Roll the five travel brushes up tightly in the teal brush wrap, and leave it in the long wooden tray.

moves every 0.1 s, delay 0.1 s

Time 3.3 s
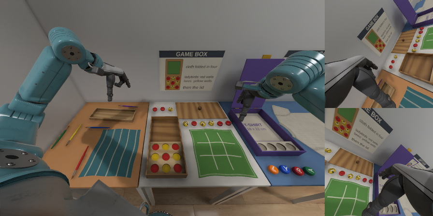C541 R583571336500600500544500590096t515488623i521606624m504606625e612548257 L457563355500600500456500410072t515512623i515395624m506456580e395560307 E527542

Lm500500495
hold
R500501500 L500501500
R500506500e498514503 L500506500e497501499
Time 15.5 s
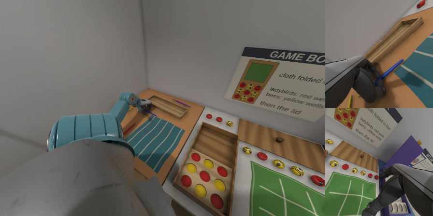C538 R619572270500600500586500551096t515488623i521606624m504606625e600566198 L477624402507599510444512418000t518465606i519445608m506456565e434598314 E560538

L500491501
L500485500
L500475500
L504471492499500501500
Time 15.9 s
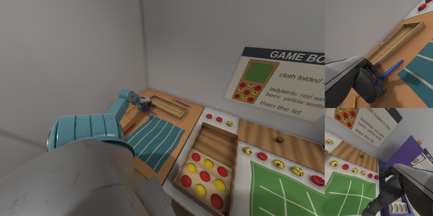C538 R619572270500600500586500551096t515488623i521606624m504606625e600566198 L477617402507599510444512418000t518465606i519445608m506456565e433596316 E560538

L511475479496500503500
L517483467494500504500
L522493458493500504500
L523500454492499505500
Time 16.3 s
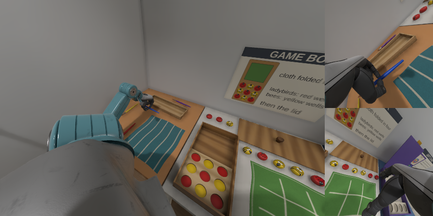C538 R619572270500600500586500551096t515488623i521606624m504606625e600566198 L483610389502600503444504417000t518465606i519445608m506456565e432596316 E560538

L524502452492499505500
L524502452492500505500
L524502452491500505500
L522506457492500505500
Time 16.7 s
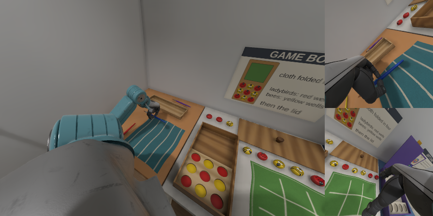C538 R619572270500600500586500551096t515488623i521606624m504606625e600566198 L493610368494600492445490417000t518465606i519445608m506456565e433597314 E560538

L519514465493500504500
L513522476495500503500
L506528489
L501525497
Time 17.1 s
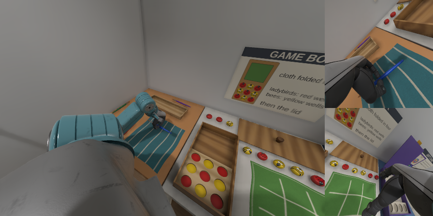C538 R619572270500600500586500551096t515488623i521606624m504606625e600566198 L499619358490598486446482418000t518465606i519445608m506456565e434599312 E560538

L500516500
L500506501
hold
hold
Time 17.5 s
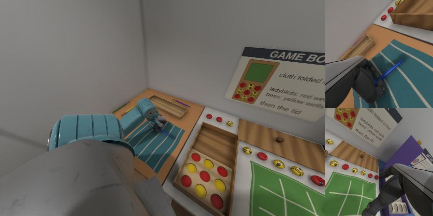C538 R619572270500600500586500551096t515488623i521606624m504606625e600566198 L498623358490598485445482418000t518465606i519445608m506456565e434600309 E560538

L500500500
hold
Lm500499500
Lt500499500i500501500m500499500
Lt500501500i500499500m500501500
Lt500502500i500499500m500501500
Lt500502500i500498499
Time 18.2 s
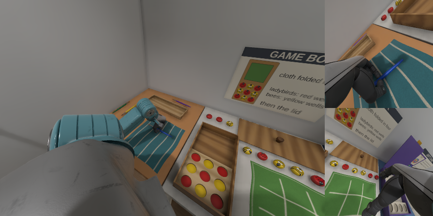C538 R619572270500600500586500551096t515488623i521606624m504606625e600566198 L498623358490598485445482418001t518466606i519444608m506456565e434600309 E560538

Lt500507502i499492500m500500504
Lt500506500i499490500m500500506
Lm500500506
Lm500500505
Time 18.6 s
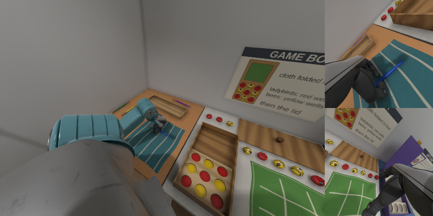C538 R619572270500600500586500551096t515488623i521606624m504606625e600566198 L498623358490598485445482418011t518472607i518435608m506457570e434600309 E560538

hold
L500499500m500500502
L500497500
L500492500
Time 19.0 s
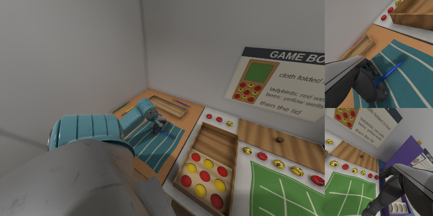C538 R619572270500600500586500551096t515488623i521606624m504606625e600566198 L498623357490598485445482418013t518473606i518433608m506457573e434600310 E560538

L498480501
L496470504500499500500
L491474509501494500500e498491514
L485484514502488500500e492489509
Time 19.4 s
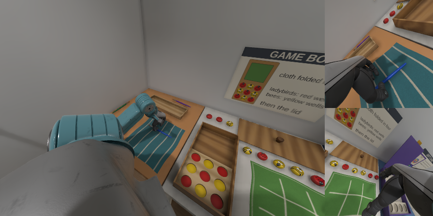C538 R619572270500600500586500551096t515488623i521606624m504606625e600566198 L497614359490598486447483417013t518473606i518433608m506457574e434598315 E560538

L480492518502484500500e491492503
L477497521502482501500
L475500522502482501500
L475500522503482500500
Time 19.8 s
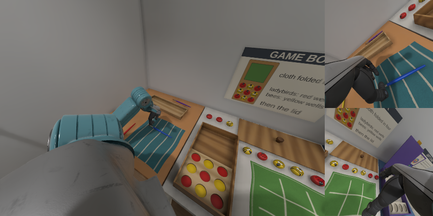C538 R619572270500600500586500551096t515488623i521606624m504606625e600566198 L489611367493599486468485407013t518473606i518433608m506457574e432596315 E560538

L475500522503481500500
L475500523503481501500
L475500523503482501500
L475500522503482501500
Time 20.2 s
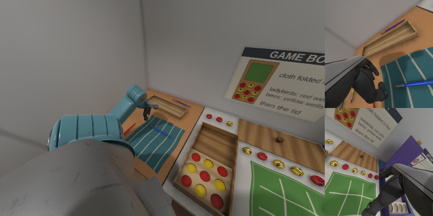C538 R619572270500600500586500551096t515488623i521606624m504606625e600566198 L478611376496599489494489401013t518473606i518433608m506457574e432596315 E560538

L475500522503481501500
L475500523503481501500
L475500523503482500500
L476500522503482500500
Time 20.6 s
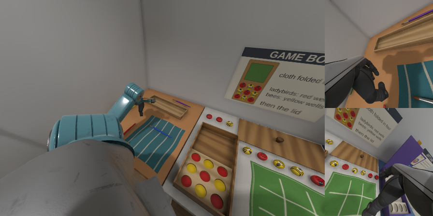C538 R619572270500600500586500551096t515488623i521606624m504606625e600566198 L468611386498600492521492403013t518473606i518433608m506457574e433596316 E560538

L476500522503482501500
L475500522502482501500e502494511
L475500523502482501500e502493512
L476499523503481501500e504494512
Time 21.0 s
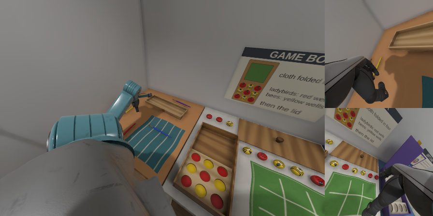C538 R619572270500600500586500551096t515488623i521606624m504606625e600566198 L457611395500600495546495411013t518473606i518433608m506457574e434594321 E560538

L477501521503481501500e505495512
L478503519503482501500
L480507517503485501500
L484512515502488500500
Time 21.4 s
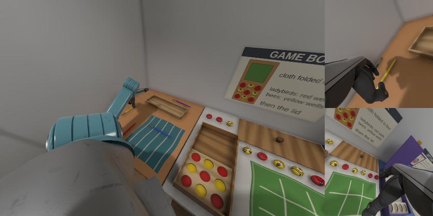C538 R619572270500600500586500551096t515488623i521606624m504606625e600566198 L447612404500600498568499427013t518473606i518433608m506457574e436592326 E560538

L490520509501493500500
L496524504
L499519501
L500509500
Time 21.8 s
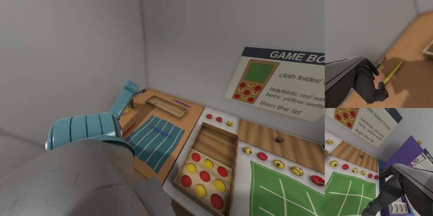C538 R619572270500600500586500551096t515488623i521606624m504606625e600566198 L444620408500600499574500433013t518473606i518433608m506457574e438593325 E560538

L500503500
hold
hold
hold
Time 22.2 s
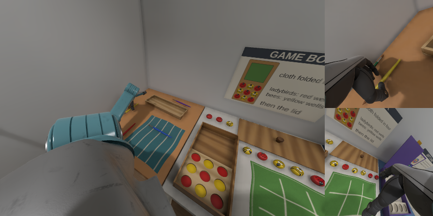C538 R619572270500600500586500551096t515488623i521606624m504606625e600566198 L444621408500600500574500433013t518473606i518433608m506457574e438594324 E560538

L500505499500501500500t499495500i500505500
L500510498
L500511498t500496500i500505500
L500507499i501505500
L500503500t501499500i501505500
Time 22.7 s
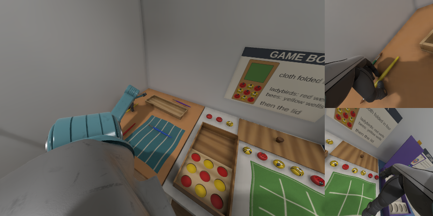C538 R619572270500600500586500551096t515488623i521606624m504606625e600566198 L444625407500600500573500432006t517468606i518438608m506457574e438595323 E560538

Lt500498500i500505500
Lt500497500i500505500
Lt500496500i501504500
Lt500501500i500501500
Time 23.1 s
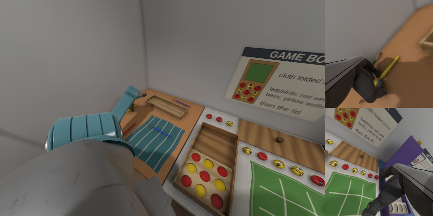C538 R619572270500600500586500551096t515488623i521606624m504606625e600566198 L444625407500600500573500432001t518466606i519444608m506457574e438595323 E560538

Lt500499499i500502499m500500499
Lt500498498m500500497
Lt500496498i500503499
L500498499m500500497
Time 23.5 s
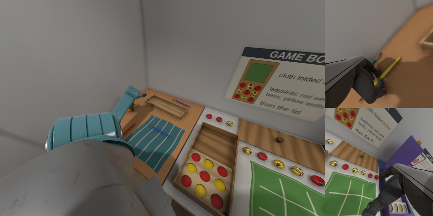C538 R619572270500600500586500551096t515488623i521606624m504606625e600566198 L444625407500600500573500432000t518466606i519444607m506457572e438595323 E560538

L500495499m500500497
L500491500i501504499m500500497
L500488501t501497499m500500497
L501479501
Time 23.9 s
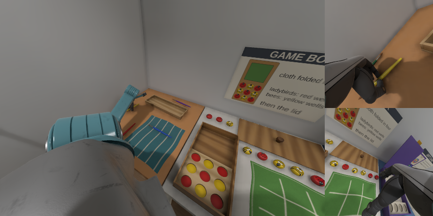C538 R619572270500600500586500551096t515488623i521606624m504606625e600566198 L444622407500600500573500432000t517465606i519445608m506457568e438594324 E560538

L502471499500501500500t501496499m500499497e495490508
L507472494499505500500
L513478489499509500500
L520488484498514500500
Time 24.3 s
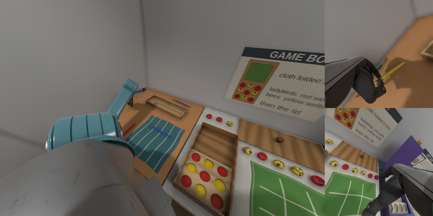C538 R619572270500600500586500551096t515488623i521606624m504606625e601566198 L446612405500600499570500429000t518465606i519445608m506456565e436592325 E560538

L524496481497517500500
L526500480497519500500
L526501480497519499500
L526501479497519499500
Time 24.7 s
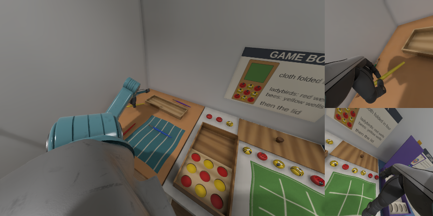C538 R619572270500600500586500551096t515488623i521606624m504606625e600566198 L456610398499600496550497414000t518465606i519445608m506456565e435594321 E560538

L526501479497519499500
L526501479497519499500e495501493
L527501479497518499500
L527501479497518500500
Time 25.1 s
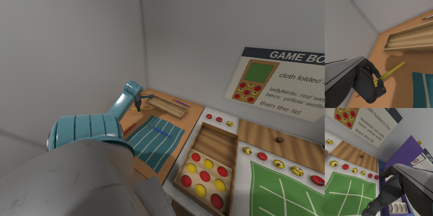C538 R619572270500600500586500551096t515488623i521606624m504606625e600566198 L467610389498600493525493403000t518465606i519445608m506456565e433595318 E560538

L526501479497519500500
L526500480497519499500
L526500480497519499500
L527501479497518499500
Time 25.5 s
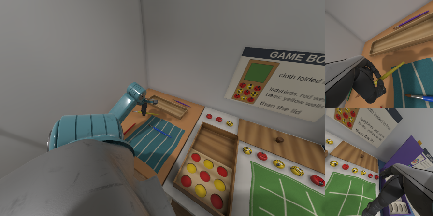C538 R619572270500600500586500551096t515488623i521606624m504606625e600566198 L478610380496599490498490401000t518465606i519445608m506456565e433596317 E560538

L527501479497518499500
L526501479497519499500
L526500480497519500500
L526501480497519500500
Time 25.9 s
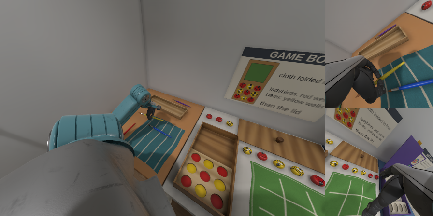C538 R619572270500600500586500551096t515488623i521606624m504606625e600566198 L489611371493599487471486406000t518465606i519445608m506456565e434596318 E560538

L525503481497518499500
L521508483498515499500i500504497
L517513486498512499500
L510521492499507499500
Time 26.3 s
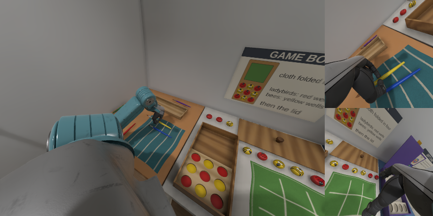C538 R619572270500600500586500551096t515488623i521606624m504606625e600566198 L499613363490599486449483416000t518465606i519445608m506456565e435596318 E560538

L504526497
L501521499500500500500
L500511500
L500504500
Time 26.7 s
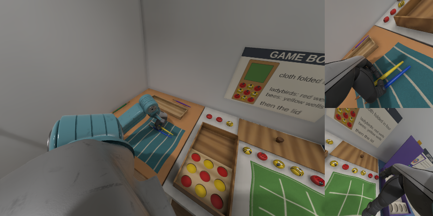C538 R619572270500600500586500551096t515488623i521606624m504606625e600566198 L501622361490598486445483418000t518465606i519445608m506456565e434598315 E560538

hold
hold
hold
Lt500498499i500502499
Lt499500500i500501500
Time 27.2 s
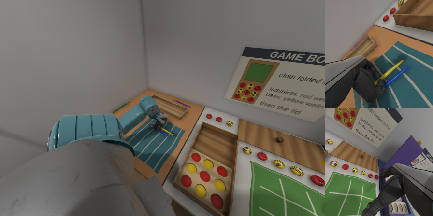C538 R619572270500600500586500551096t515488623i521606624m504606625e600566198 L501622361490598486445483418000t518465606i519445608m506456565e434598314 E560538

Lt500501500i500499500
Lt500502500i500498500
Lt501503501i500497500
Lt500504501i499494500m500500502
